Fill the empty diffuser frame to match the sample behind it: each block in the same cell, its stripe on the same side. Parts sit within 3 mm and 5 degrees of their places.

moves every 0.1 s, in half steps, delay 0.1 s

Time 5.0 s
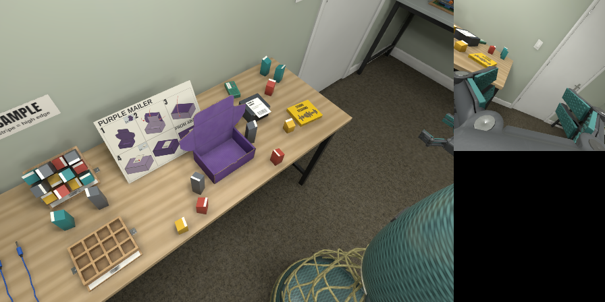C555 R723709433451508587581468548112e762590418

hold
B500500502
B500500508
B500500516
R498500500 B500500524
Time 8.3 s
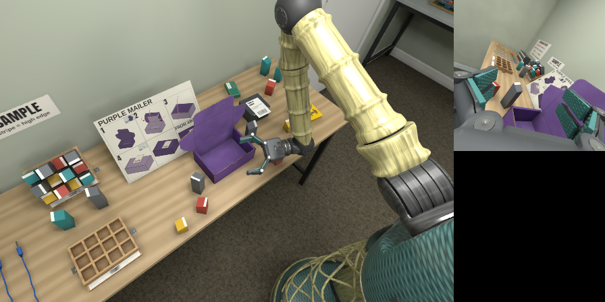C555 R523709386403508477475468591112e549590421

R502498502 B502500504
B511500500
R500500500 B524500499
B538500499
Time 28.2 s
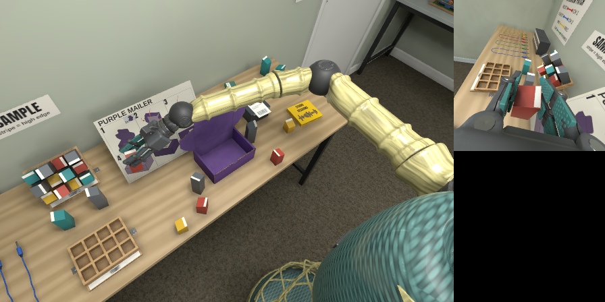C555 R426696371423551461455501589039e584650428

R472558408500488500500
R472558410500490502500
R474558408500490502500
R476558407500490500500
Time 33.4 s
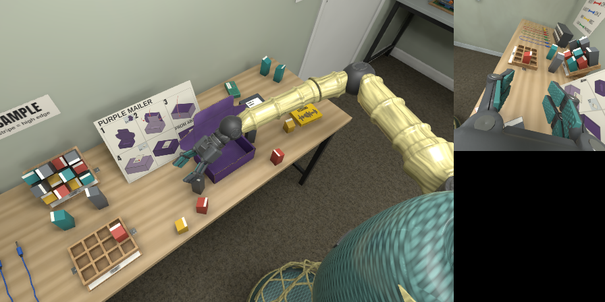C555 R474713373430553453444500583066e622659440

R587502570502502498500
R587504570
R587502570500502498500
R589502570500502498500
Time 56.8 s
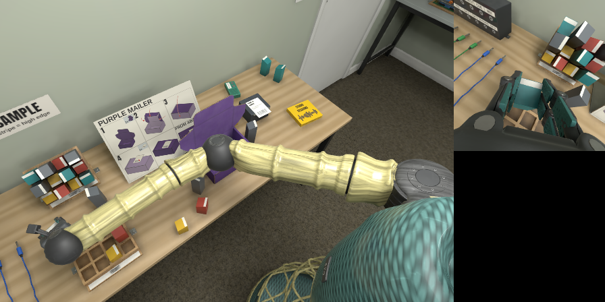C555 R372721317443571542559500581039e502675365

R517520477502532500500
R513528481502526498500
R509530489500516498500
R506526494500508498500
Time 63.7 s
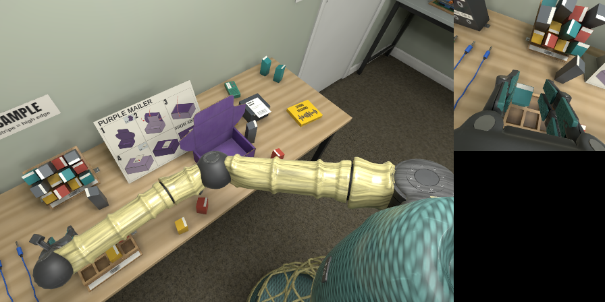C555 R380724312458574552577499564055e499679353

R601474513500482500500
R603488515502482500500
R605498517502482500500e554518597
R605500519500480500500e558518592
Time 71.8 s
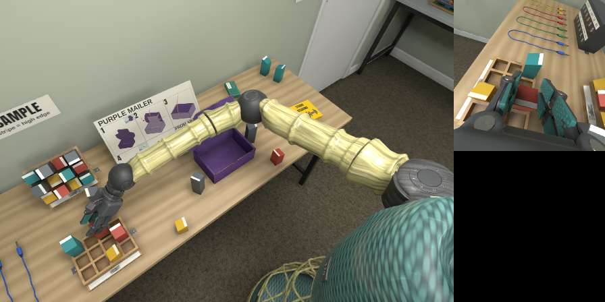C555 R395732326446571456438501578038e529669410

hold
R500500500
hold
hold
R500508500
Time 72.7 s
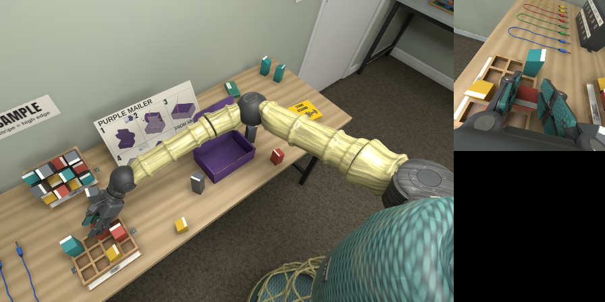C555 R395736326446571455437501578038e529671410

R500520500
hold
R500504500
hold
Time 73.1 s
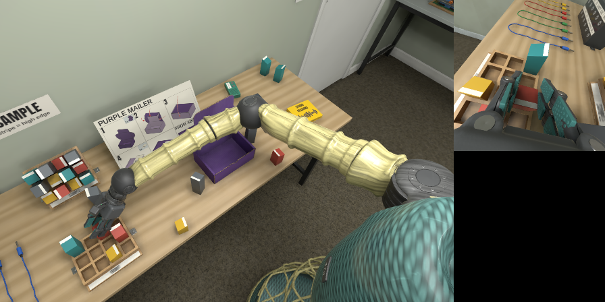C555 R395740326446571455437501578038e529674409

hold
R500504500502500500510
R500504500502500500508
hold
hold
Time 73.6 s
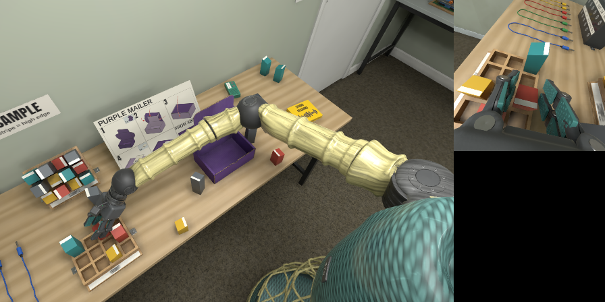C555 R395740326446571456437500578047e529674409

R500488500
R500470500
R508450499498502500500
R520438501
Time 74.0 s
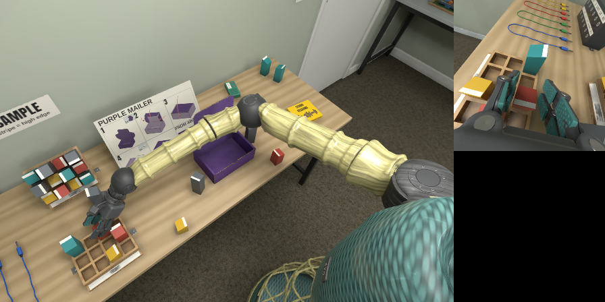C555 R395737326446571456437500578047e529672409

R542440505498502502519
R571454505496506504500e554476555
R593472510496508506500e572492563
R603488511494508506500e578502561
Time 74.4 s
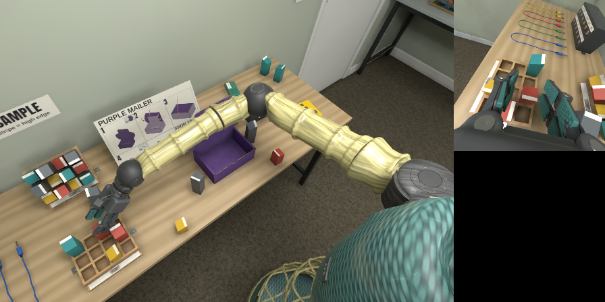C555 R404726327443570456440501580061e536665418

R603500511494506506500e584516557
R601508509496506506500e585530549
R603512511496508506500
R603514513494508506500
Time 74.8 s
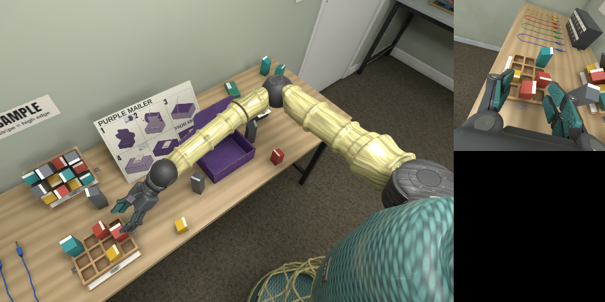C555 R426725330437565458445500583066e554668430

R603516513494508506500
R601516511496508506500
R599516510496508506500e596540526
R597518510496508506500e597542520
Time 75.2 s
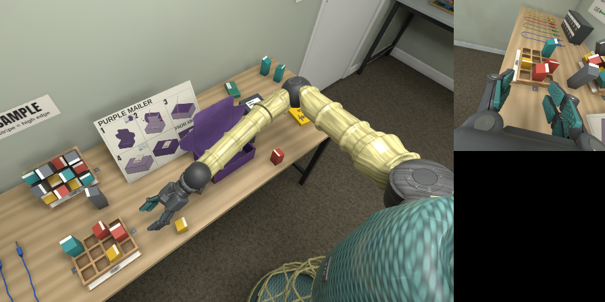C555 R448727333431561461450500587066e574676438

R585522510496506506500e589536514
R567528508496504504500e573530509
R546530503498504502500
R524526502
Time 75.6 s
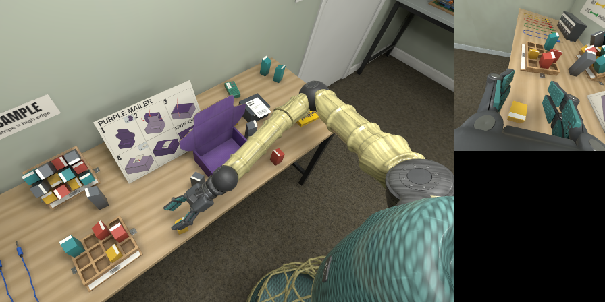C555 R466732335427557463455500589066e593684441

R512518499
R504512500
R502506500
hold
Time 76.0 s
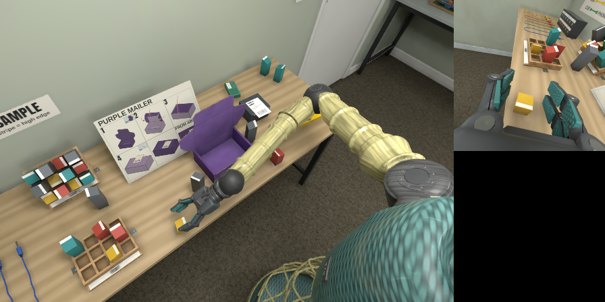C555 R470736335426556464456500590066e596686441

hold
R498500498
hold
R496510498
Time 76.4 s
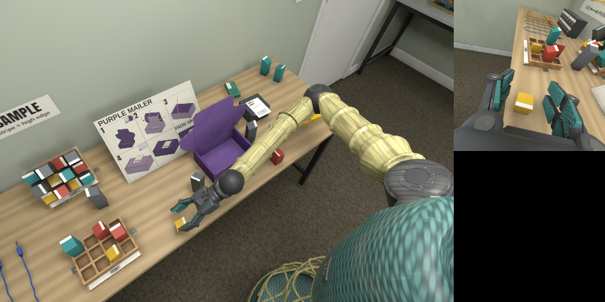C555 R470736336426556464456500590066e596687441

R492528499500502502500
R490542499498504502500
R494544498
R498538498500502500500
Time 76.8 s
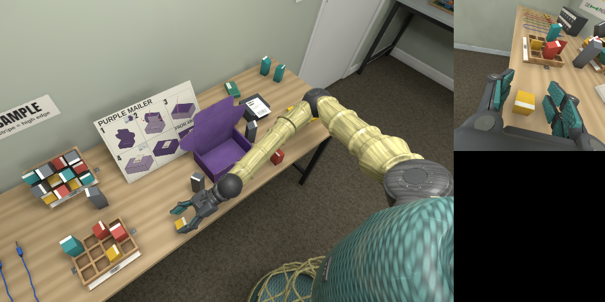C555 R468743335425555464457500590066e596690440

R500532500
R500522502
R500510500
hold
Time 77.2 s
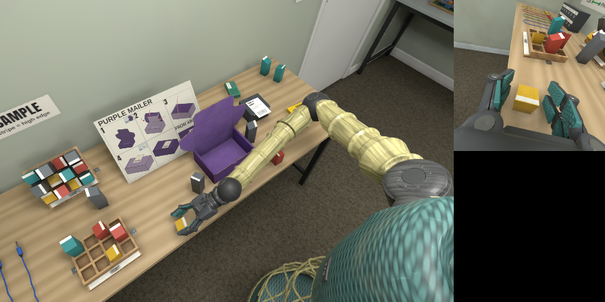C555 R468749336425555465458500591066e596694438

hold
R502498500500500500464
hold
R500500500
hold
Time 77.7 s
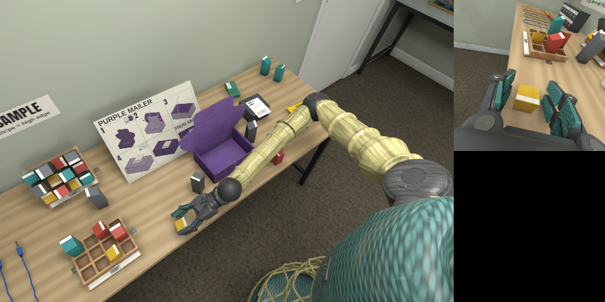C555 R468749336425555465458500591052e597694438

hold
hold
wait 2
R498480498
R494458496500502500500e492490503
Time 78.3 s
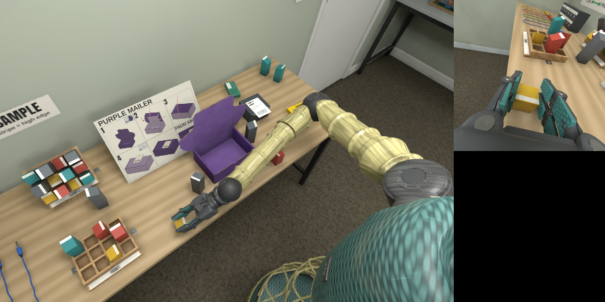C555 R468749336425555465458500591039e597694438

R475448490500512500500
R453448483500524500500
R436448476500532500500
R430450472502536500500
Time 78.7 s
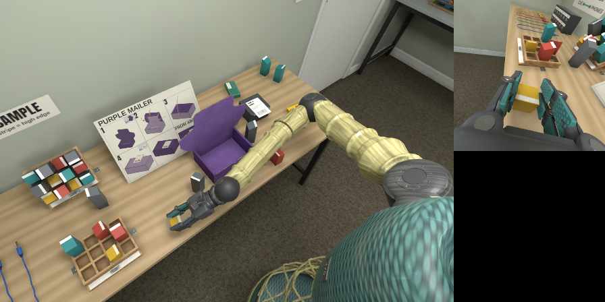C555 R463739334422556471466500594039e591695436

R428452473502540500500
R426450473500540502500
R426450473500540502500e399538428
R428452473500538500500e397532423
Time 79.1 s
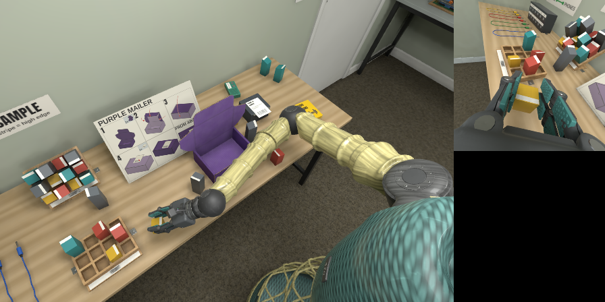C555 R448729328417556493492500600039e572704425

R426458471500538500500
R426464471502538502500
R428470471502540502500
R428478471500540500500
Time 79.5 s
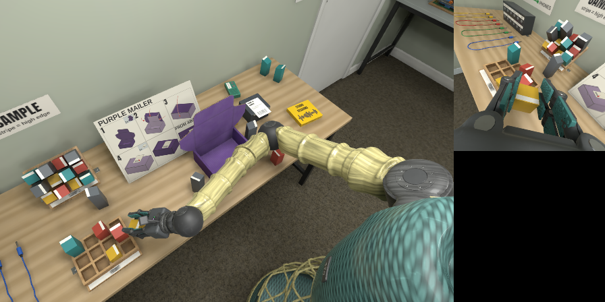C555 R432720323419556516519500598039e550708409

R428480471500540500500
R430482471502538500500
R430484471502538500500
R430488472500538502500e427492395
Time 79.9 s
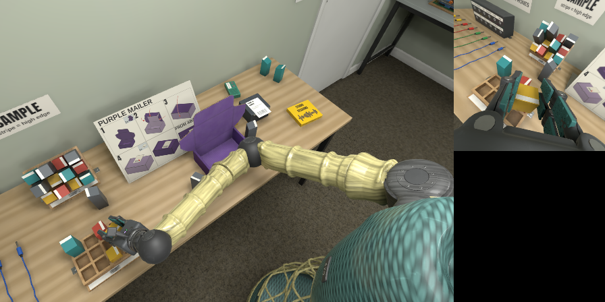C555 R417715317427556539546499589039e531708389

R430498472500538502500e435492392
R434508472500536500500
R442518476502530500500
R455526479502524502500
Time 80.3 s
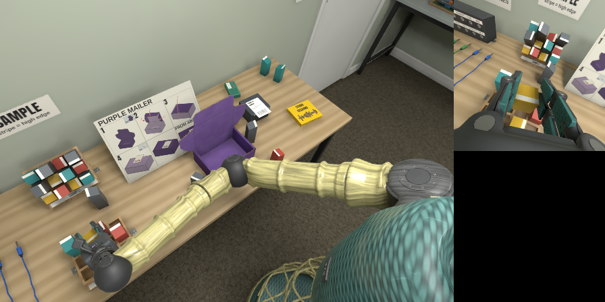C555 R402715311440556558569499572039e516706366

R471528488500516502500
R485524491500508500500
R494518494
R498510496
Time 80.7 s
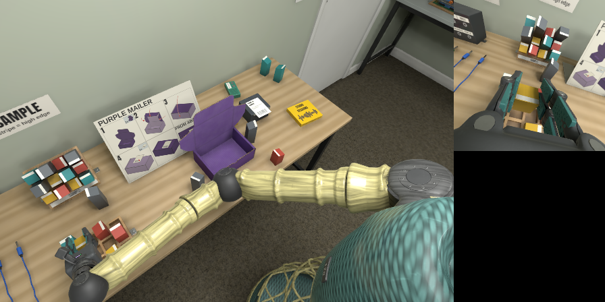C555 R395720309448555565578499563039e511705354

hold
hold
R500500502
hold
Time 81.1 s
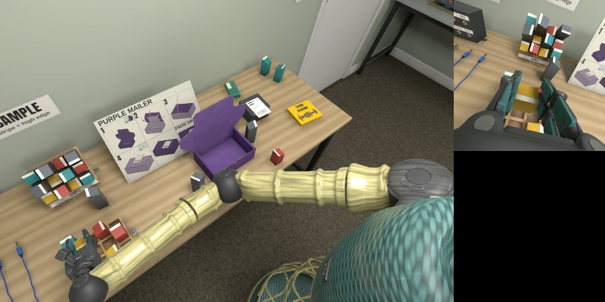C555 R394721308448555565578499563039e511705353

hold
hold
R500524500498502502500
R500550502
R500564502500500502500
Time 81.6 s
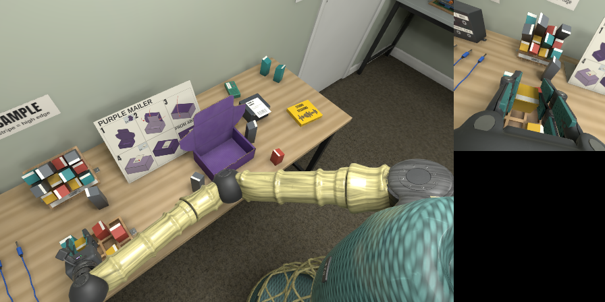C555 R394723308449556565578500562039e511706353

R500558502
R502548500
R502530498e510518493
R500516498
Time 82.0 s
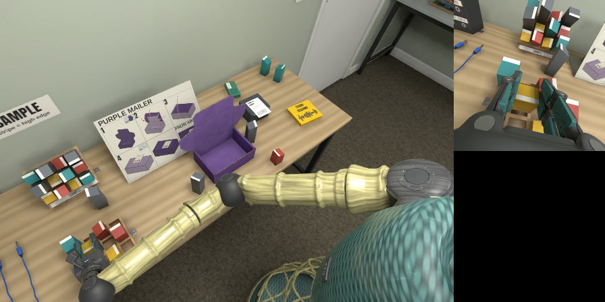C555 R394736309448555566579500562039e514710352

R500510500
hold
hold
hold
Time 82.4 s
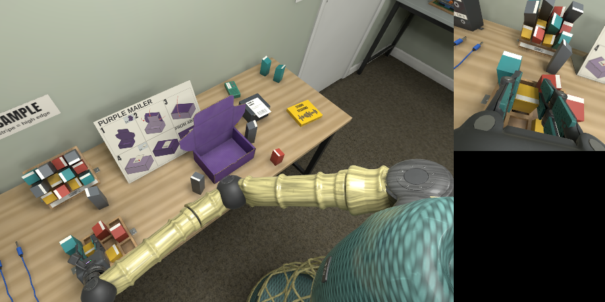C555 R394738309448555565578500562039e515712351

R500510500500498500500
R502518500
R502520500500498500500
R500516500
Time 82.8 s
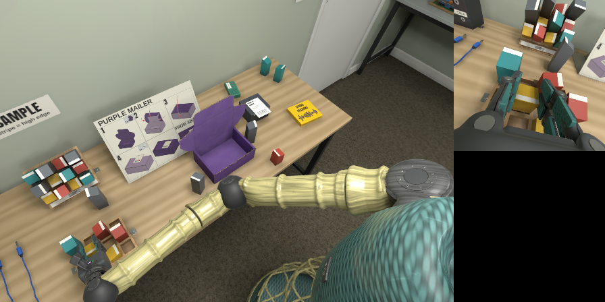C555 R395741309447555565578500563039e515713352

R500516500
R500518500
R500520500
R500518500
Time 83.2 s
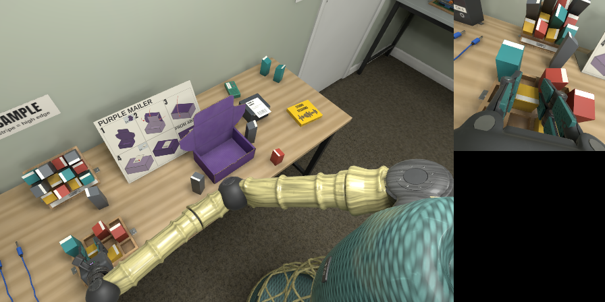C555 R394745309447555565578500563039e516714351

R500510500
R500508500
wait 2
R500508502498500500510
R500508500498500500508
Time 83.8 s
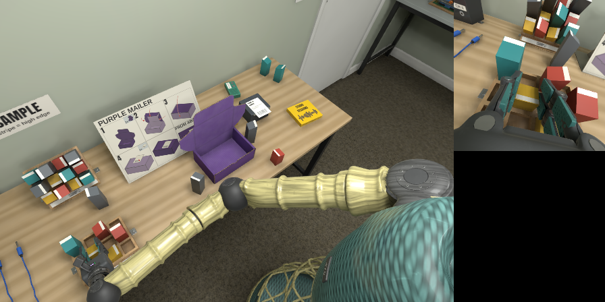C555 R394746309447555565578500563039e516715351

hold
R502502502
R502492502
R502476502
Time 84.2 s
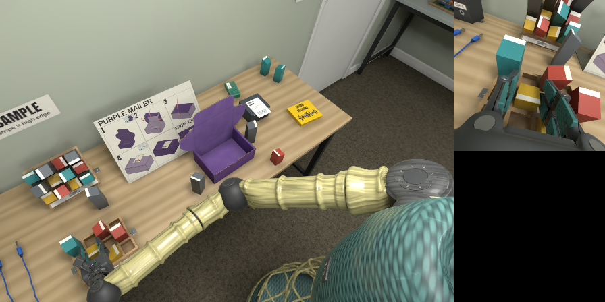C555 R394747309447555565577500563046e516715351

R500456500
R500442498
R500436498500500500507
R500436500e488480505
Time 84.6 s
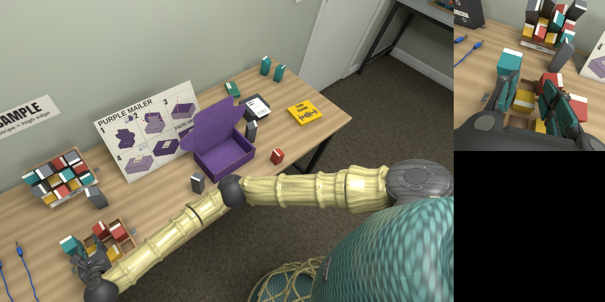C555 R395738309447555564577501563047e515712353

R498444502e488482503
R500458500502502498500e492486501
R500474500
hold
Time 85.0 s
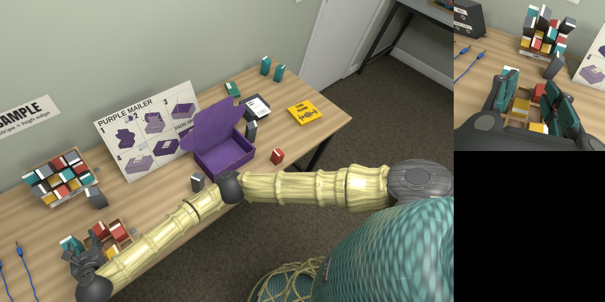C555 R395727309447555565578500563054e513708354

hold
hold
B500500496
B500500482
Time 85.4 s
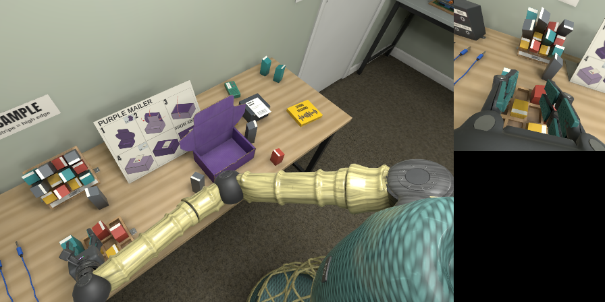C555 R394726309448555565578499563054e512707353

R500498502 B500500463
R502498506 B500500449
R502498506 B500500443
R502500502 B500500445
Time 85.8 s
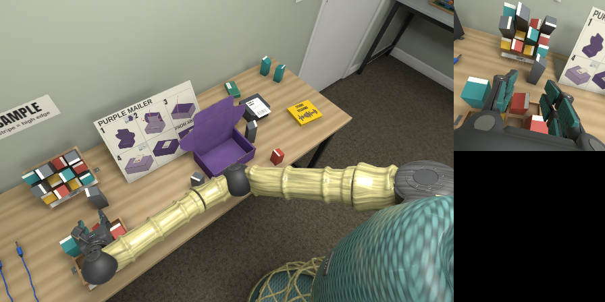C555 R400725330455555570584499555054e521707363

B500500456
R500500496 B500500474
R498500496
R496500494
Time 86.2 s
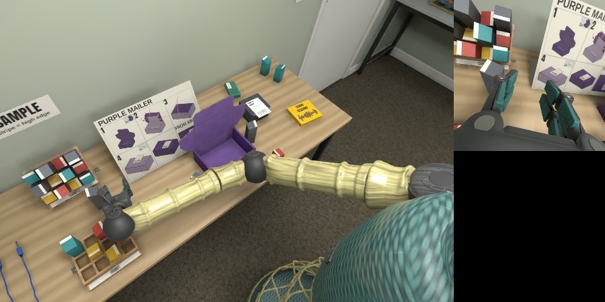C555 R411725357464555575590500544054e535708374

R498500496
hold
hold
hold
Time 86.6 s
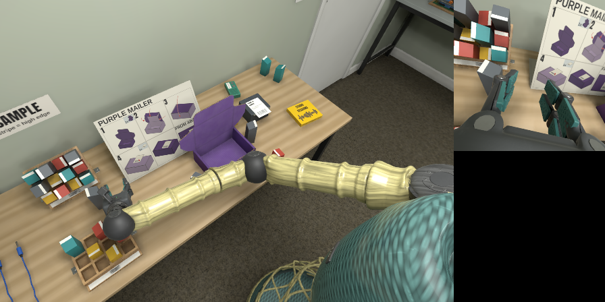C555 R410725357464555575590499544054e535707374

hold
R503486522500494500500
R509470548498488500500
R515456573498484500500
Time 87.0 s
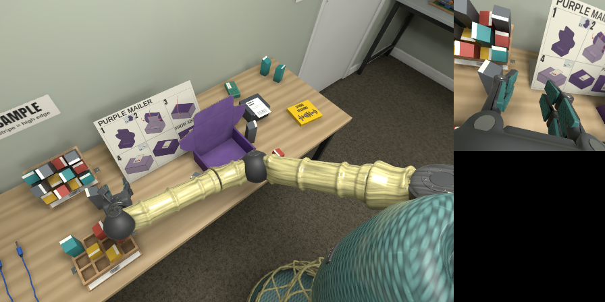C555 R410725358463555575589499545054e536707376

R518450585498478498500
R520444591498476498500
R522442589498476498500e560478586
R526440589498476498500e563478580
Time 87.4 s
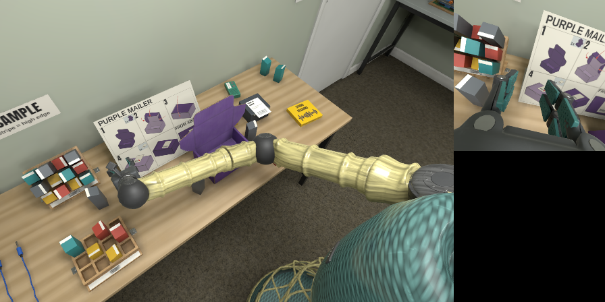C555 R414714376452557567581499558054e546703394

R528442588498476498500
R530442586498476498500
R532442584498474498500
R538438584498474498500e575468571
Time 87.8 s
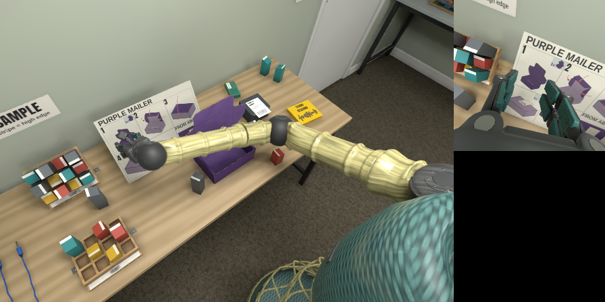C555 R420702394442559557570499572054e560697411

R539440582498474498500e574470563
R543452581498472498500e582470561
R550462585498472496500e590470560
R558470586498470496500e596472556
